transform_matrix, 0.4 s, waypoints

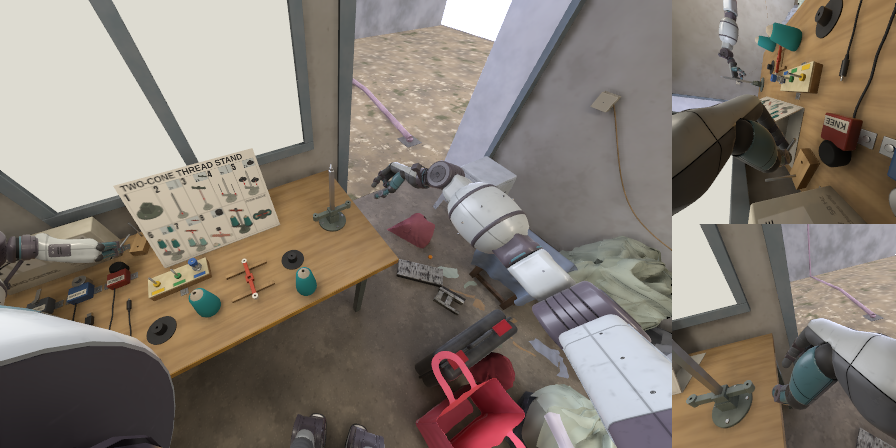R 799 -3 133, -18 65 -74, 96 27 0, 21, tips 22 30 153, 23 87 154, 9 54 93. L 392 799 96, 62 13 -77, -20 98 0, 0, tips 21 -49 153, 24 -69 155, 8 -56 78. Base. Camera 116 15 753, 61 13 -78, 20 -98 0
right matrix: -0.198 0.964 -0.178 0.799 0.712 0.266 0.650 -0.003 0.674 0.002 -0.739 0.133; gripper: 0.021; thumb: 0.022 0.030 0.153; index: 0.023 0.087 0.154; middle: 0.009 0.054 0.093
left matrix: -0.757 -0.195 0.624 0.392 -0.150 0.981 0.125 0.799 -0.636 0.002 -0.771 0.096; gripper: 0.000; thumb: 0.021 -0.049 0.153; index: 0.024 -0.069 0.155; middle: 0.008 -0.056 0.078
base: 0.000 0.000 0.000

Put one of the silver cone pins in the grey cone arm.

right matrix: -0.198 0.964 -0.178 0.799 0.712 0.266 0.649 -0.003 0.673 0.002 -0.739 0.133; gripper: 0.020; thumb: 0.022 0.029 0.153; index: 0.022 0.086 0.154
left matrix: -0.766 -0.205 0.610 0.365 -0.161 0.979 0.126 0.767 -0.622 -0.002 -0.783 0.196; thumb: 0.022 -0.057 0.151; index: 0.025 -0.061 0.153
